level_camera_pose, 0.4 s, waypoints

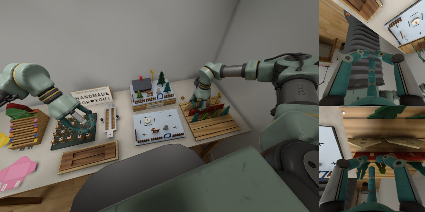R 246 590 457, 3 99 -10, 96 -5 -26, 25, tips 0 -21 147, 17 10 146, -18 10 146. L -276 424 220, 48 83 -28, 12 25 96, 14, tips 0 15 147, 13 -7 147, -13 -7 147. Base. Head -20 52. Camera 668, 0 79 61, 100 0 0
R561648364503599490596495474025t500500500i500500500m500500500 L431606305548583472512525596014t500500500i500500500m500500500 B500500500 E500500

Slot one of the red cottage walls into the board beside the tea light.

R561650364503599490596495474020t500504500i497498500m503498500 Lt500501500
